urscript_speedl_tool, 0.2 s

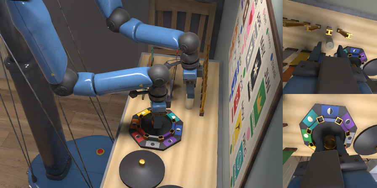R 55 921 821, 0 100 -1, 7 -1 -100, 39. L 195 881 946, 14 99 -3, -18 0 -98, 54. Base. Camera 989, 0 69 72, 100 0 0

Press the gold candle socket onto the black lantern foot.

speedl(in_tool([-0.005, -0.024, 0.036, 0.00, 0.00, 0.00]), a=5) # right
rq_move(175) # right
speedl(in_tool([0.000, 0.000, 0.000, 0.00, 0.00, 0.00]), a=5) # left
rq_move(109) # left
set_base([0.000, 0.000, 0.00])
